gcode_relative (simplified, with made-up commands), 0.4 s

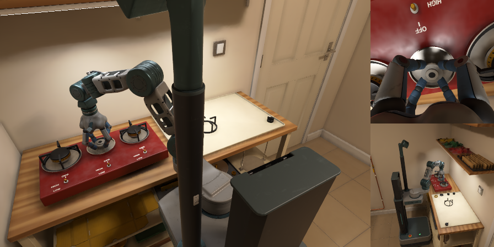R 518 322 92, 0 0 -100, 83 56 0, 44, tips 0 -32 155, 31 0 156, 0 31 156, -32 0 156. Base. Camera -341 304 711, 74 -35 -57, -45 -89 -3

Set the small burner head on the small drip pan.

G91 G1 X0.5 Y0.3 Z-1.4 A0.0 B0.0 C0.0 S28.9
M100 (thumb) 0.0 -1.0 1.0
M100 (index) 0.0 1.0 -0.5
M100 (middle) 0.0 -1.0 -0.1
